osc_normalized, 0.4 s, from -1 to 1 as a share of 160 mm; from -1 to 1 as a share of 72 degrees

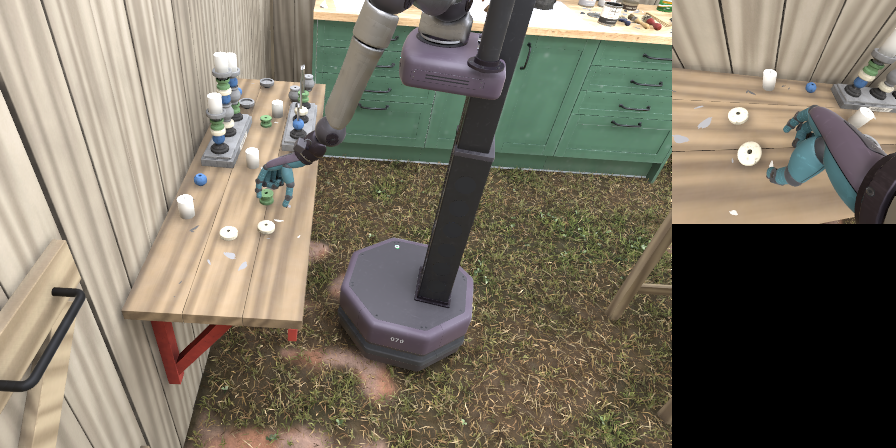R 403 421 867, 7 40 -91, 98 -18 0, 43, tips 15 7 124, 15 86 125, 6 43 74, -10 40 66, -21 40 59. Base. Camera 32 1362 1625, 16 -75 -64, -97 -25 6

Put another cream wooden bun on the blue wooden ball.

[-0.027, 0.155, -0.097, 0.006, -0.001, 0.029, 0.12, 0.000, 0.000, 0.000, 0.000, 0.000, 0.000, 0.000, 0.000, 0.000, 0.000, 0.000, 0.000, 0.000, 0.000, 0.000, 0.000, 0.000, 0.000]
